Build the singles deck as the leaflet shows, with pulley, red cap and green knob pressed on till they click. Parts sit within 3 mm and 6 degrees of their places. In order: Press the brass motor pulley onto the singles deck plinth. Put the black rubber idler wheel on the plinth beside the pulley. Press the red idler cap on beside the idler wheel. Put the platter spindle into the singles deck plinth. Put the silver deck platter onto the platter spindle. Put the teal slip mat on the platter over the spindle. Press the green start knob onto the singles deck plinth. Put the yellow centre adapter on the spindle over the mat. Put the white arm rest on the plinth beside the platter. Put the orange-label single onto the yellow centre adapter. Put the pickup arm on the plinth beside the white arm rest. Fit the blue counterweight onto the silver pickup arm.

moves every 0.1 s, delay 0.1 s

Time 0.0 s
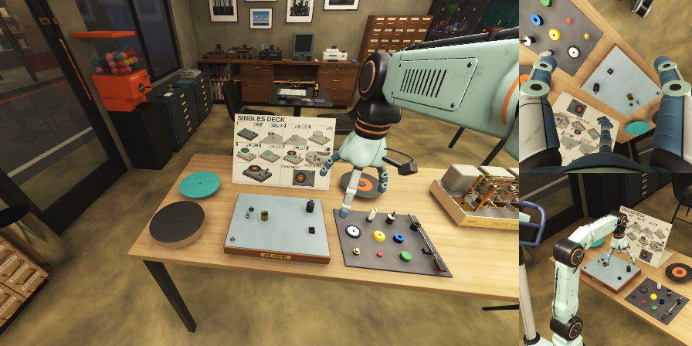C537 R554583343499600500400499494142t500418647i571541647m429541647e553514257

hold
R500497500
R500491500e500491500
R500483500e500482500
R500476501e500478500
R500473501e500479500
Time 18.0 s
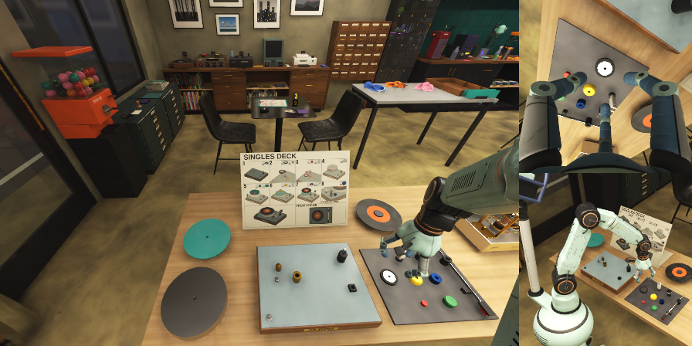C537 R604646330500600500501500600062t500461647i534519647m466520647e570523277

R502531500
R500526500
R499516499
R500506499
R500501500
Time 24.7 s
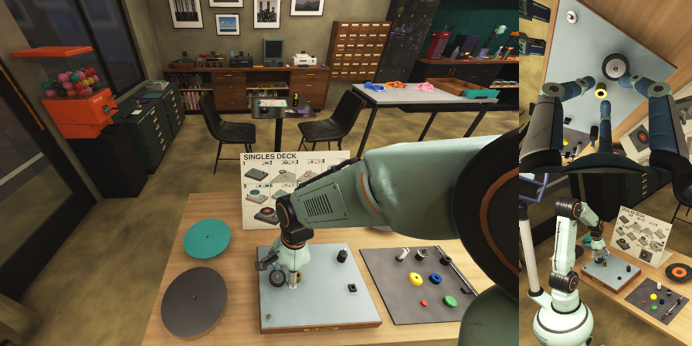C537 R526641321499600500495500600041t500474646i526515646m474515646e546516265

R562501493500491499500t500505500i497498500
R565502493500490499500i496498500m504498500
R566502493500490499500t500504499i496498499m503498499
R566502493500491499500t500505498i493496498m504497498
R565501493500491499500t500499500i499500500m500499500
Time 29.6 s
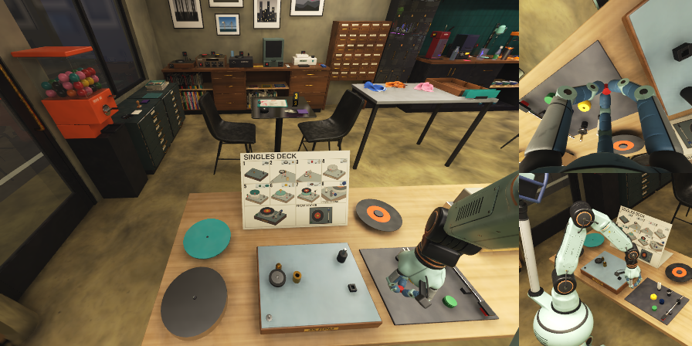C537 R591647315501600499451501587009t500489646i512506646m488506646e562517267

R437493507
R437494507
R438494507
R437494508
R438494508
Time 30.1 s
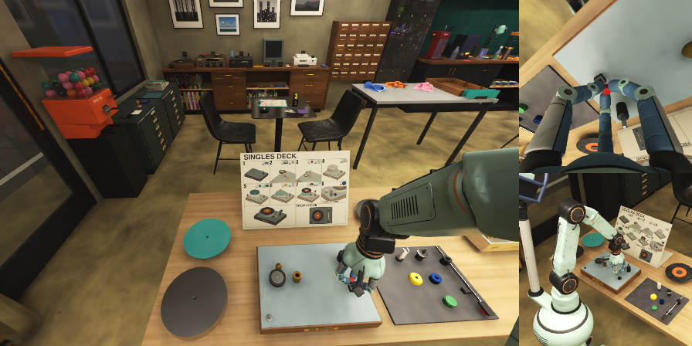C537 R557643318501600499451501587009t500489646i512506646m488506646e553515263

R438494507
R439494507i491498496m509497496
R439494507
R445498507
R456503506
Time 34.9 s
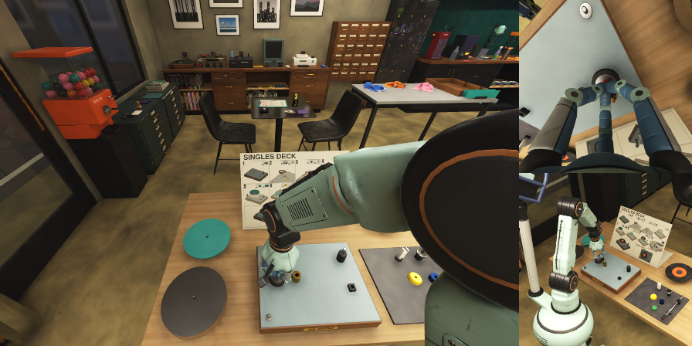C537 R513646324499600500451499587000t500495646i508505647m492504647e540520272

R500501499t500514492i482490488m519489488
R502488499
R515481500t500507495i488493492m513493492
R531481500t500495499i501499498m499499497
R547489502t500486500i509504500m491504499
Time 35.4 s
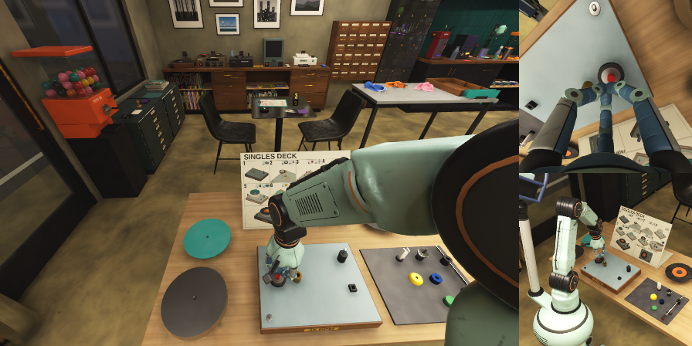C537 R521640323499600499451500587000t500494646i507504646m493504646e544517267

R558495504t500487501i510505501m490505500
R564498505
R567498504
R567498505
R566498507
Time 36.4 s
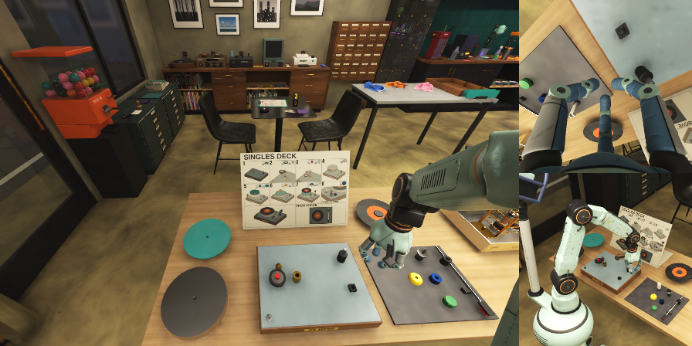C537 R590637332499600499451500587022t500481647i517509647m484509646e563519271

R565499519
R564498521
R562499521
R560500520501500499500
R555502519
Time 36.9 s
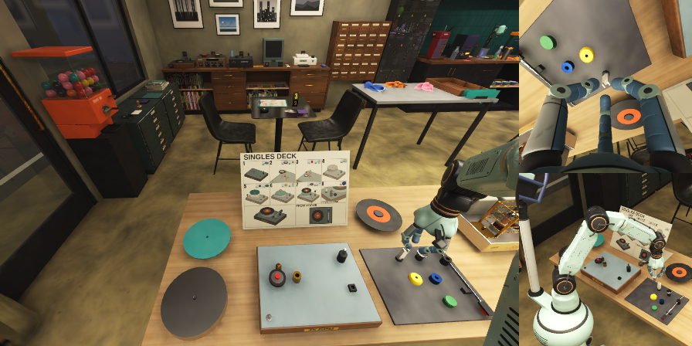C537 R624636342499600500451500587022t500481647i517509647m484509646e580530283

R544508515
R532515511
R516520506
R504522502
R499516501
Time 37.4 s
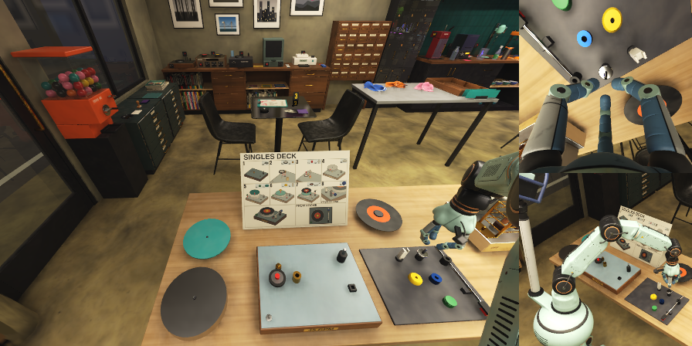C537 R638645347499600500451500587022t500481647i517509647m484509646e590540290

hold
hold
hold
hold
R501510500
R501519500
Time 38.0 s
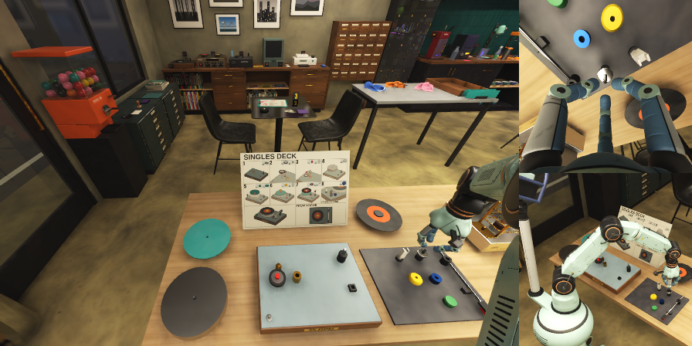C537 R638646348500600500451500587022t500481647i517509647m484509646e590541291

R500521500
R500517500500500499500t500506500i495498500m504498500
R500511500
Rt500506500i495498500
R500501500t500506500i495497500m504498500
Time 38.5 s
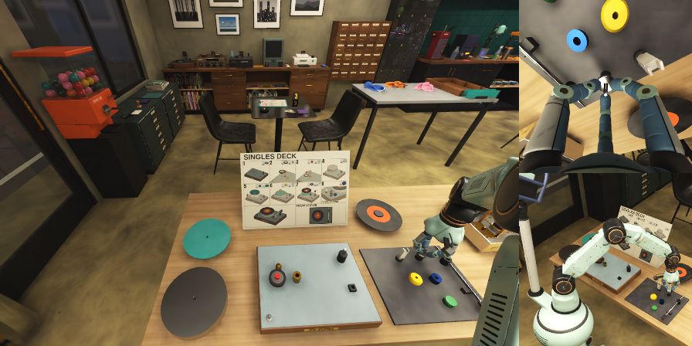C537 R638655348500600500451500587014t500486647i513508647m486508646e592544293

Rt500505500i495497500m504498500
Rt500506500i495497500
Rt500506499i495497499m504498500
Rt500502499i497498498m502499499
Rt500504497i493496495m506496496
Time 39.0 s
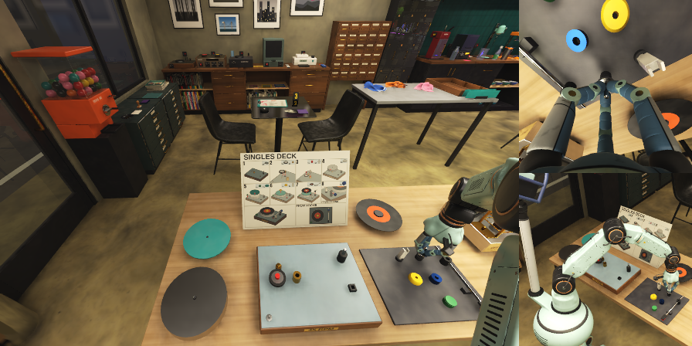C537 R638655348500600500451500587004t500492647i509505648m490506647e592544293

Rt500506496i491494494m509495494
Ri491495495
Rm508496496
Rt500505497i493497496m506497497
R500498500t500504498i494497497m505497498
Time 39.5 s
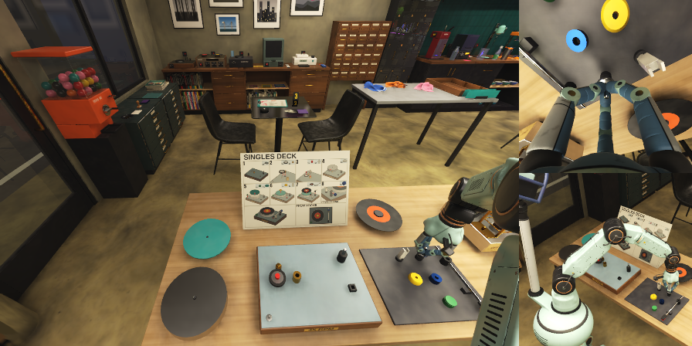C537 R638655348500600500451500587003t500492646i508505647m490505646e592544293

R500487500m505497497
R499477499
R492476495i494497497m506497497
R482480490
R469486483t500505497i493497496m507497496
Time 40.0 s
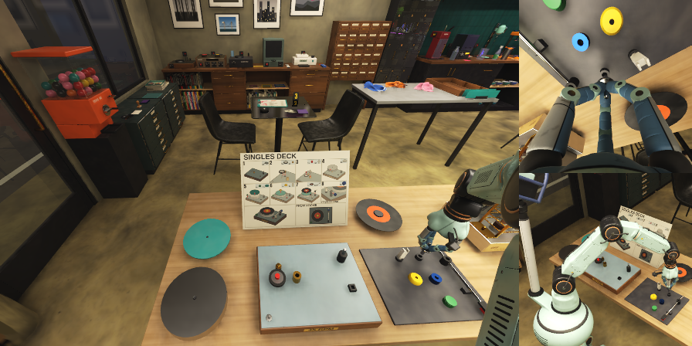C537 R634645345501600500451500587003t500492646i508505647m490505646e587537288

R459490477t500506497i492496496m508496496
R452491474t500504498i494497497m506497497
R450491472i493497496
R448492472t500505497m507496496
R447492474t500506497i491496495m508496496
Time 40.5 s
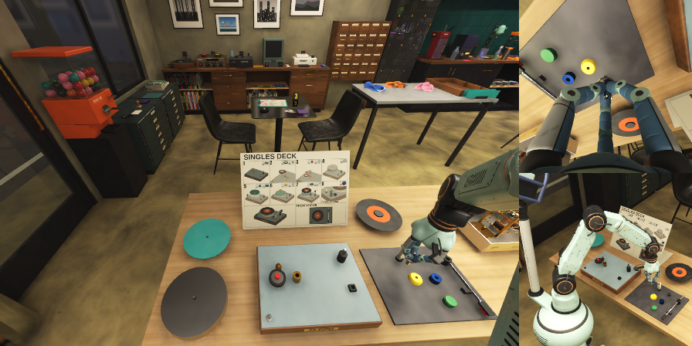C537 R609640331501600501451500587003t500492646i508505646m490505646e572523276

R445492478
R445492482
R443491486
R442491489
R442492494
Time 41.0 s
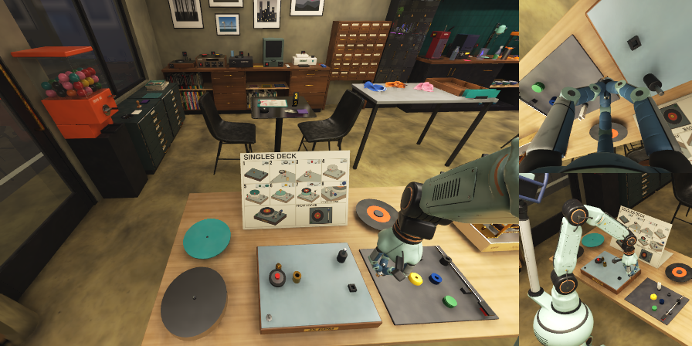C537 R579636322501600500451500587003t500493646i508505646m490505646e557515262

R441492498
R440492501
R439492504
R441493506
R443494506
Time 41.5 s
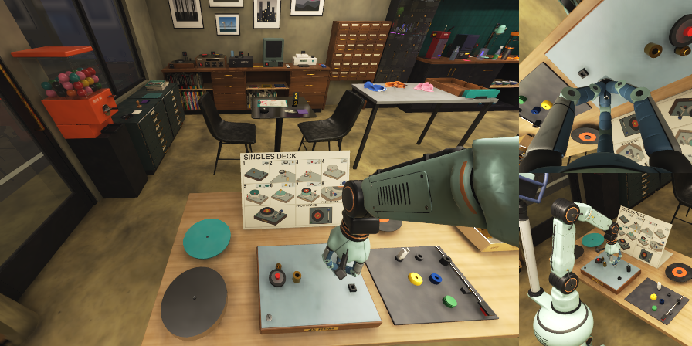C537 R548632322501600500451501587003t500493646i508505646m490505646e552513257

R448497506
R458502505
R474510504
R486515502
R494511501t500504498i493497496
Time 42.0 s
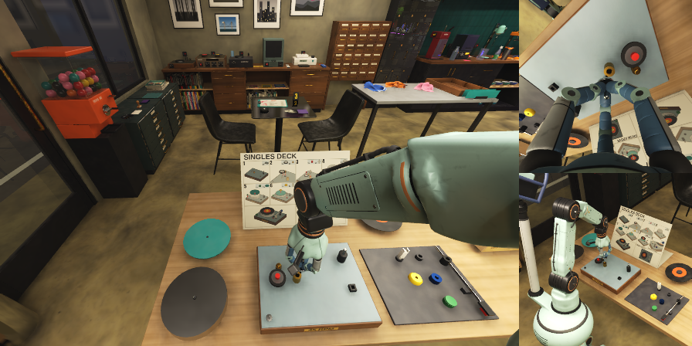C537 R529635324501600500451501587003t500493646i508505646m490505646e548515262

Rt500503499i494497497m506497497
hold
Rt500504498
Ri494498497
hold
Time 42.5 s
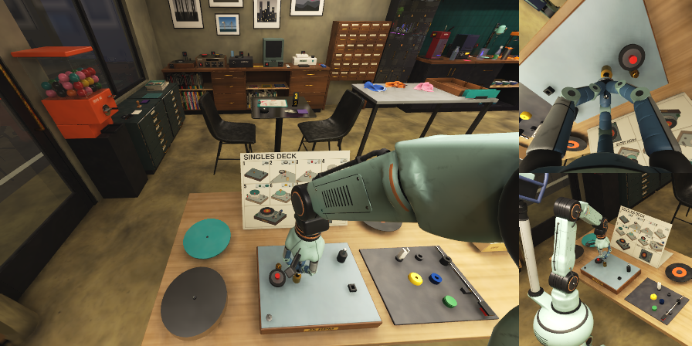C537 R528636324500600500451500587003t500492646i508505647m490505646e547515263

hold
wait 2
R500504500
R499508500
R499510501
R500509500
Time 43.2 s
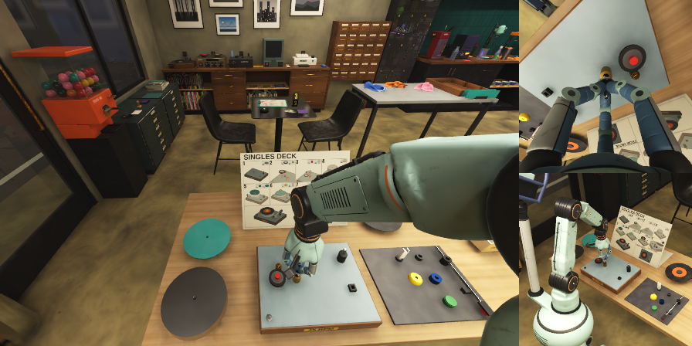C537 R528639324500600500451500587003t500492646i508505647m490505646e547516265

R500505500
hold
R500500500
hold
R500501500
R500504500
R500508500
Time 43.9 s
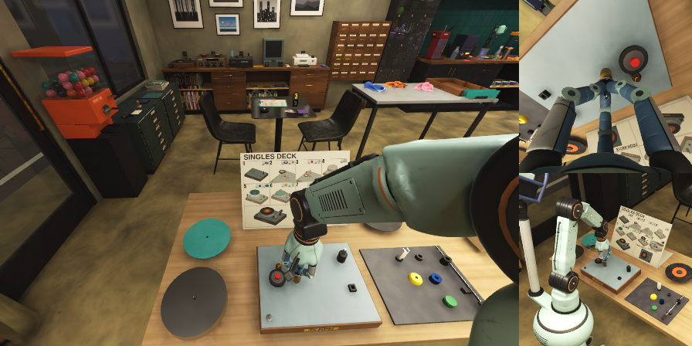C537 R528640324500600500451500587003t500492646i508505647m490505646e546517266

R500510500
R500509500t500503499i495498498m505498498
R500506500t500501499i498499499m502499499
Rt500499500i501501500m499500500
Rt500497500i503502500m497502500
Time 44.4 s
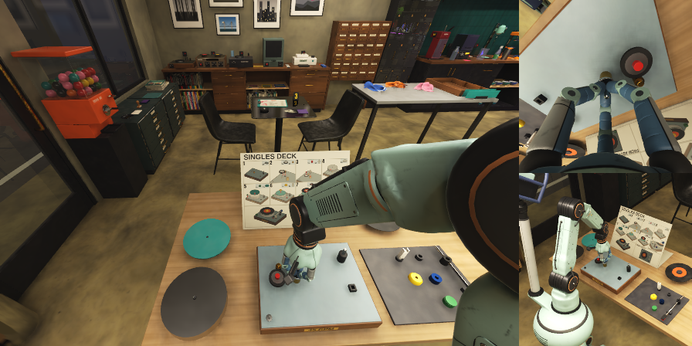C537 R528645324500600500451500587004t500492647i508505647m490506646e546518269

R500498500t500495500i504503500m496503500
R500486500t500492500i506503500m494504500
R499473500
R493468498t500484500i513507500m487507500
R484472497t500475500i522512500m478512500
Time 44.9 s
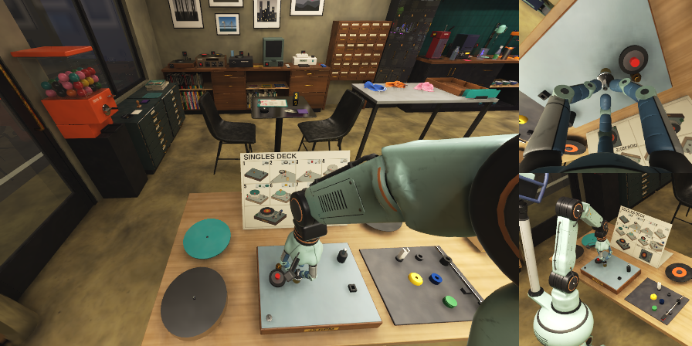C537 R527635324500600500451500587024t500481647i516510647m482511646e547515262

R468485496t500466500i530517500m471517500
R453497493t500463500i533519500m467519500
R442506491t500462500i534520500m466520500
R438510491t500470499i528516499m473516499
R437512490m484509499
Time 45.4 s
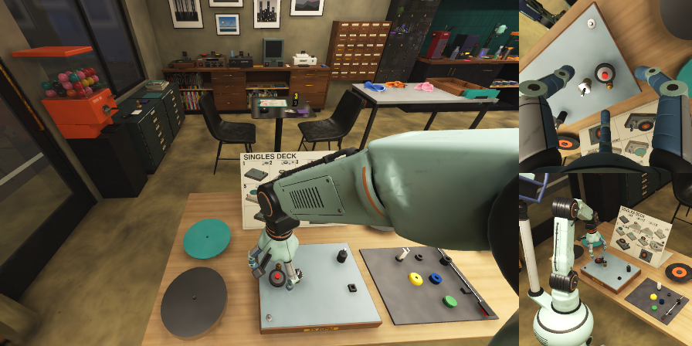C537 R505633320501600500451501587123t500430648i559534648m439535648e540517265

R437512489t500492499
R437511489
R437511489t500499500
R440512490t500501500
R445514492
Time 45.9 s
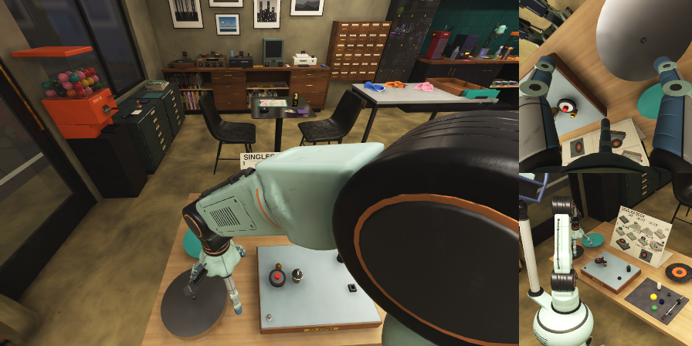C537 R471638314501600500451501587142t500417646i570541647m429541647e522525272

R459517494
R472521496
R487524498
R496524499
R500515500
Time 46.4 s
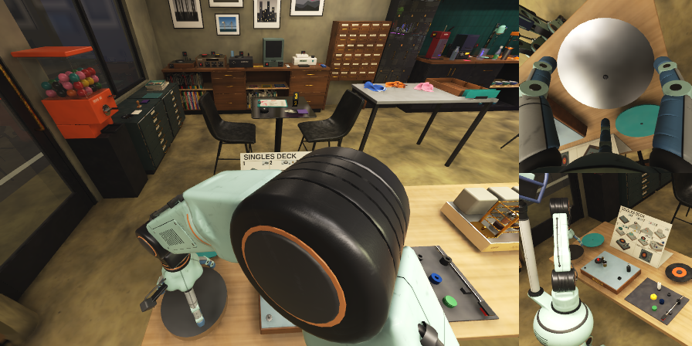C537 R455649312501600499451501587142t500418646i570541647m429541647e510533276

hold
hold
hold
Rt500498499i502501499m499501499
Rt500491495i508505495m492505495
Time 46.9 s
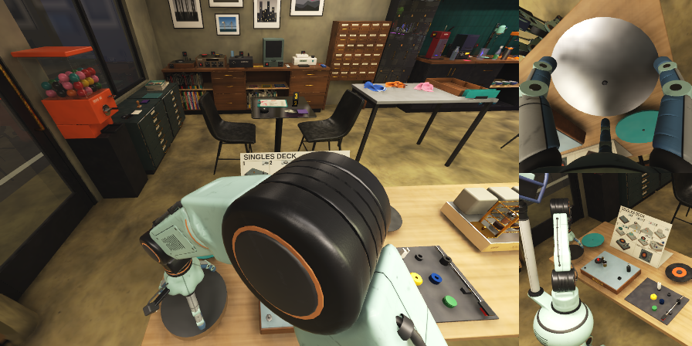C537 R455651312500600499451500587142t500417646i571541646m428541646e510533276

Rt500482488i517510489m484510489
Rt500477484i521512485m479512485
Rt500482486i518510486m482510486
Rt500490491
hold
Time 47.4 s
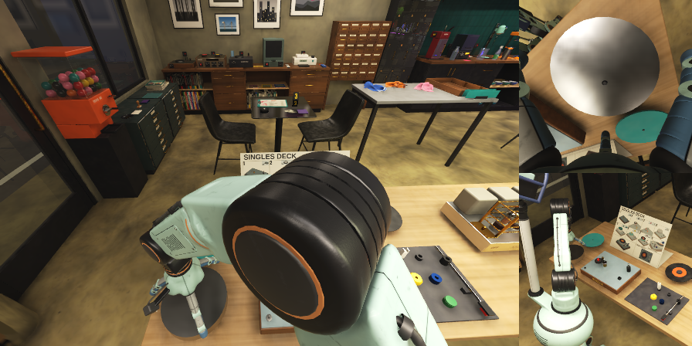C537 R455651312500600499451500587142t500392628i594554630m406554630e510533276

hold
hold
R500512499
R501523499
R501526500
R500522500
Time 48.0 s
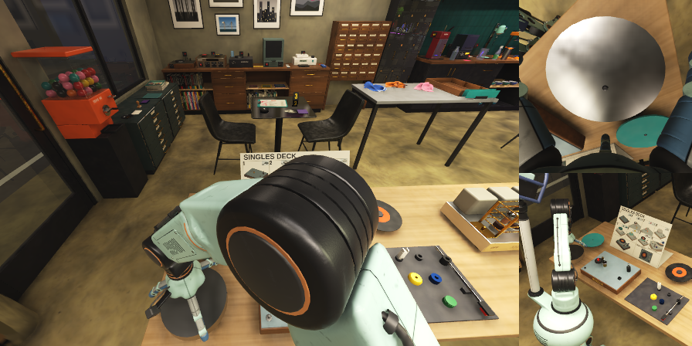C537 R455657312500600499451501587142t500392627i595555629m404555629e507536279

R500514500
hold
hold
Rt500506506i494497504m506497504
Rt500512510i489494508m512493508
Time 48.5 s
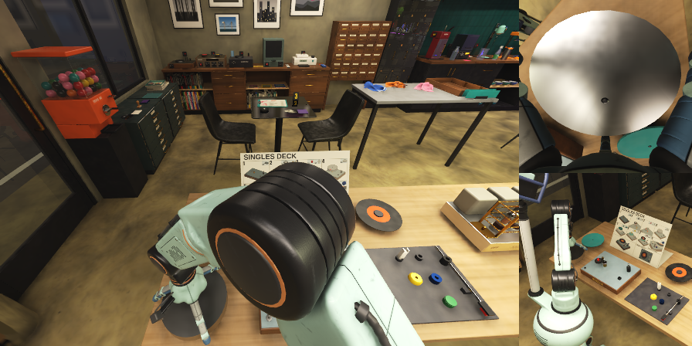C537 R455662312500600499451500587142t500393628i594554630m406554630e506538280

Ri489494508
Rt500514510i490494508m510494507
Rt500502501i501500499m499500500
Rt500513506i484491509m517490510
Rt500527510i463478514m538477514
Rt500540511i447469513m555468513
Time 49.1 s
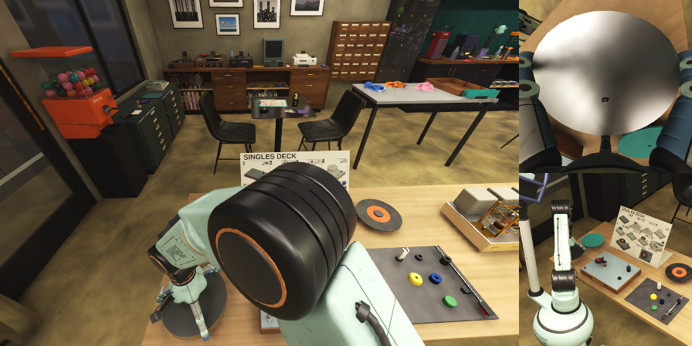C537 R455662312500600499451501587142t500404637i585549636m415550636e506538280

hold
Ri449470511
Rm551469511
hold
hold
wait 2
